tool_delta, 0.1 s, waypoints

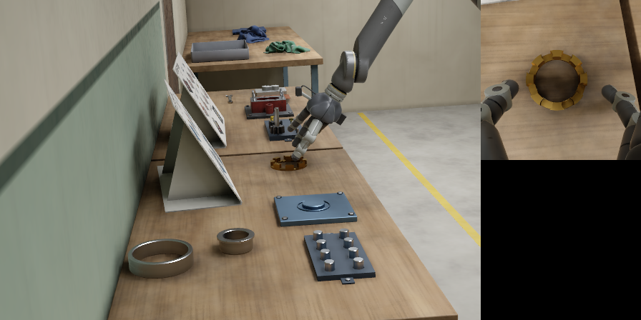R 134 558 2089, -59 81 4, 6 0 100, 118, tips 0 -72 176, 30 123 159, 0 69 178, -30 125 157. Base. Camera 612, -2 27 96, 100 6 0

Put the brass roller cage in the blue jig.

R517494515504500495501t500499499i500502498m500500500r500500500 B500500500
